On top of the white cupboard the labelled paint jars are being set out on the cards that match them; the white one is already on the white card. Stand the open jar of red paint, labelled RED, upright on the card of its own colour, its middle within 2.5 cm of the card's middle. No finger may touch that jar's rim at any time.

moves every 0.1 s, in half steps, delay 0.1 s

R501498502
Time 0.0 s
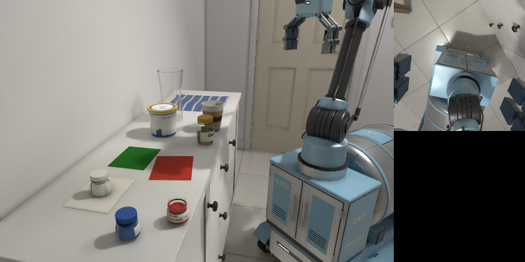C522 R581521464500600500449500586120

R494500492
R480504480
R458510462
R440516445
R425520432
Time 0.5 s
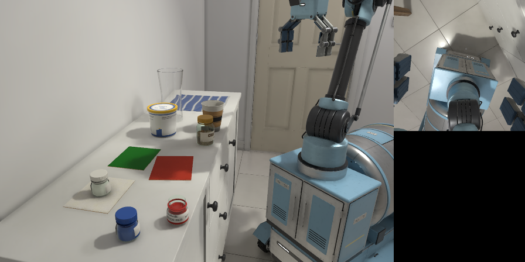C522 R573523456500600501449500586120

R420520428
R418520427
R418520427
R418522427
R418522427498500501495
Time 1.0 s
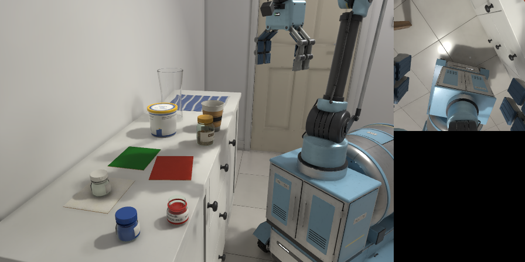C522 R551529437501600501449500586120

R418522427
R418524427498500501490
R418528427
R420532428500500503493
R421534430
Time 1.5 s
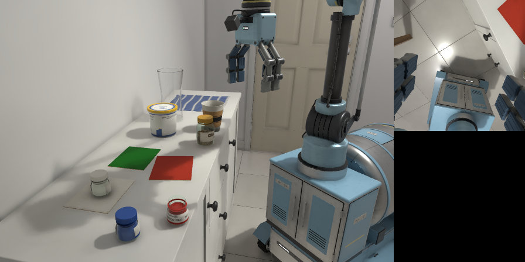C522 R529537417501600501449500586103

R422538428498500501494
R424544430
R425548432498500501493
R427552435
R428558436498500501494
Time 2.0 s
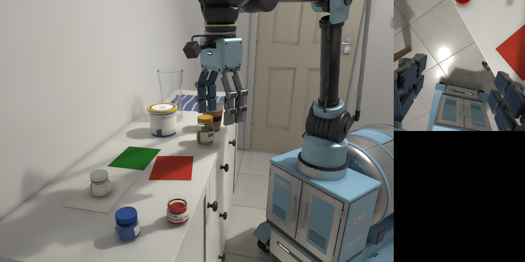C522 R508549399501600500449500586091

R434564440
R436572443
R445572451
R454570460
R468556472
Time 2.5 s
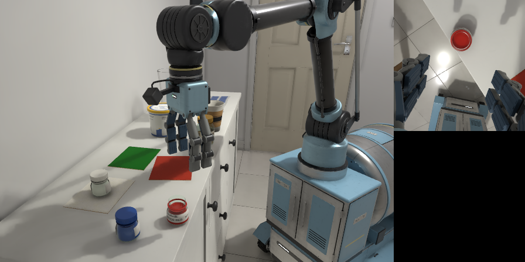C522 R493566386501600500449500586085

R480542480
R490522490
hold
hold
hold
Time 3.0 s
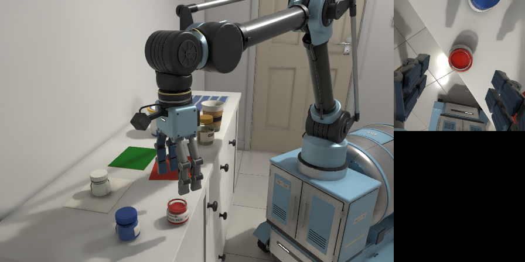C522 R489574382500600500449500586085

hold
hold
hold
R504494502
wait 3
R501500502
R498516501
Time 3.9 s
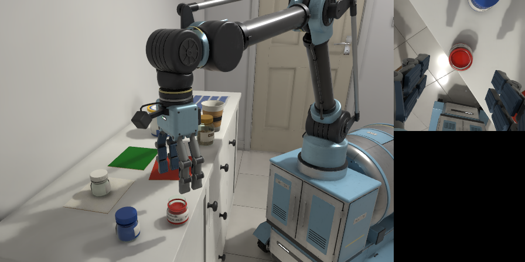C522 R489574382500600500449500586085

R496534498
R496554498
R497566500
R498566501
R500556500
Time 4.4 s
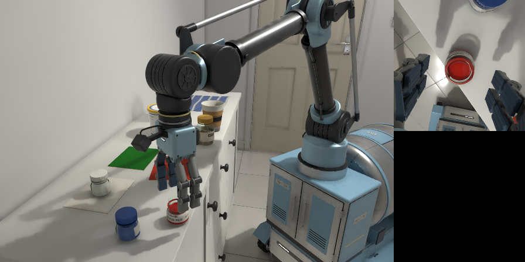C522 R488587381500600500449500586085

R500538500
R501524502
R501510502
R503502500
hold
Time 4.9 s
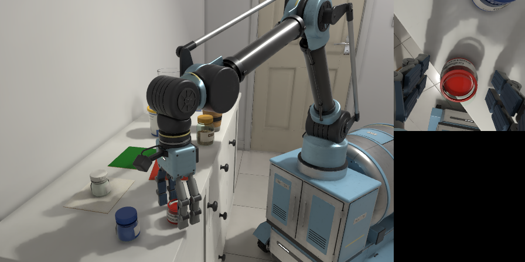C522 R488595381500600500449500586085

hold
R501496502501500502460
R501496502501500502460
R501496502498500501460
R500498500498500501473
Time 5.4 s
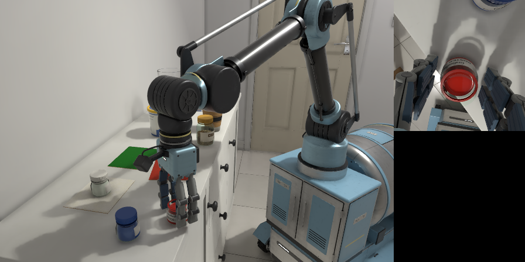C522 R488595381500600500449500586046

R501498502500500500500
hold
hold
R502498499500500500490
hold
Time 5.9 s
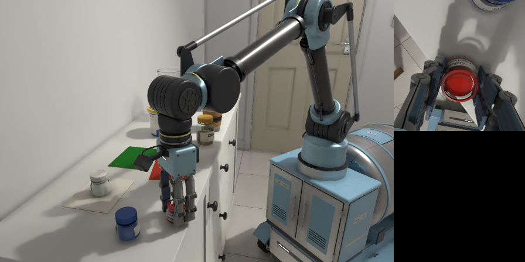C522 R488595381500600500449500586045

hold
R501498502
R501494502
R501480502
R502462503
R501438512
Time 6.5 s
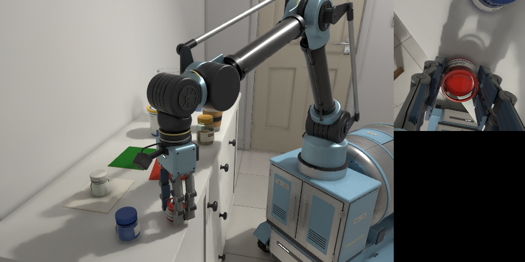C522 R488593381500600500449500586045

R498422527
R494424555
R494438580
R493460599
R492478607
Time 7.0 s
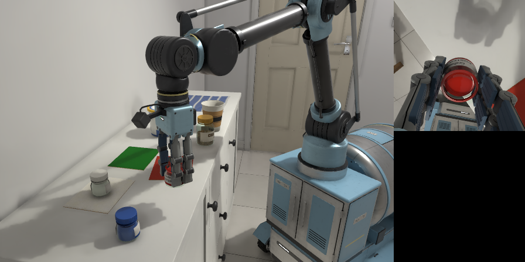C522 R486576397500600500448500586045

R490492611
R490496611
R490498611
R491502610
R492512607
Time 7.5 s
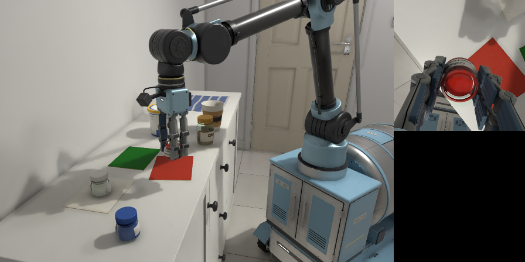C522 R484575426500600499449501586045

R491526600
R492540579
R496550554
R499546528
R500532513
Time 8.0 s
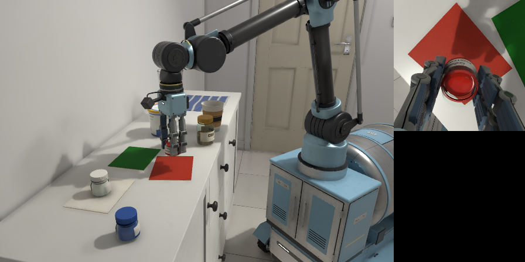C522 R482586444500600500449500586045

R501514502
hold
R503498500
hold
R501498502
R500506497
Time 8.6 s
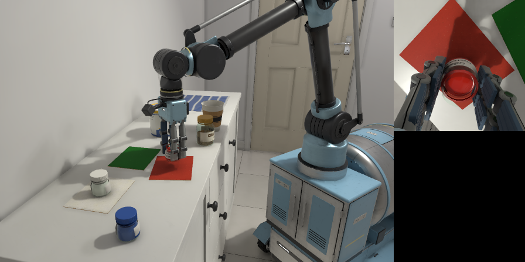C522 R482588444500600500449500586045

R499518496
R498522494
R500518497
R502512499
R500508500
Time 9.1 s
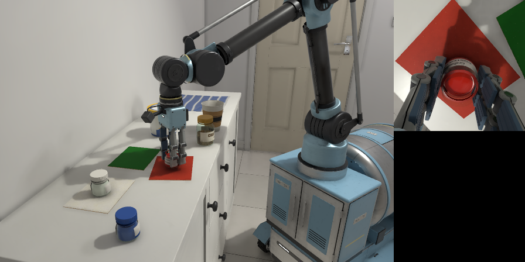C522 R481594443500600500449500586045

R500504500499500498500
hold
hold
R503498500500500500540
hold
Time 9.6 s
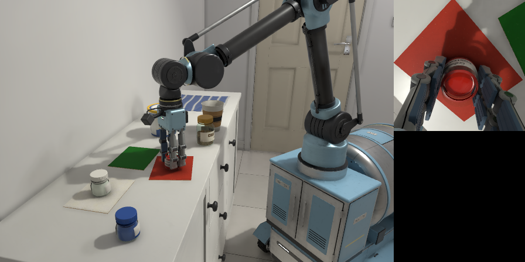C522 R481595443500600500449501586045

hold
R501496502
hold
hold
R501494502
R501478502
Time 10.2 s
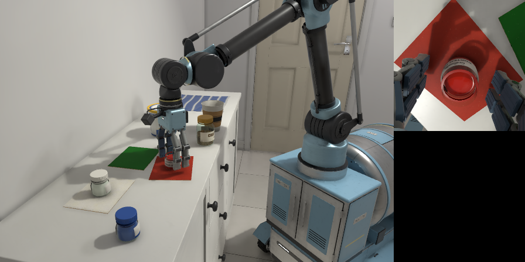C522 R481594443501600500449501586085

R501454502
R501424502
R501406502
R503400500
R502406499
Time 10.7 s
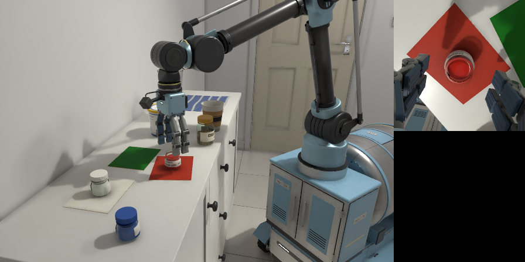C522 R481581443501600500449501586085

R501426502
R501450502
R501474502
hold
hold
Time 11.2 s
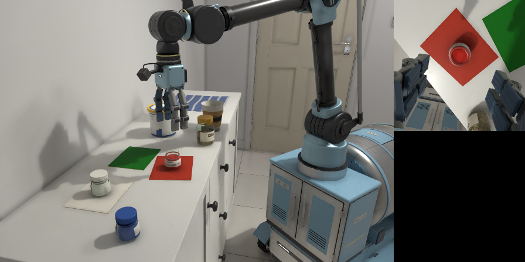C522 R481564443501600500449501586085

hold
hold
hold
hold
hold
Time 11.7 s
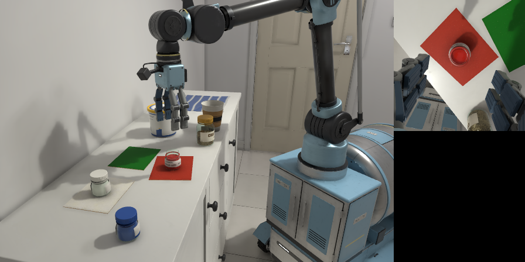C522 R481564443501600500449501586085

hold
hold
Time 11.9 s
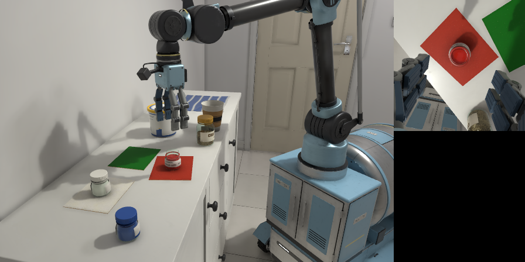C522 R481564443501600500449501586085

hold
hold
hold
hold
hold
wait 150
done
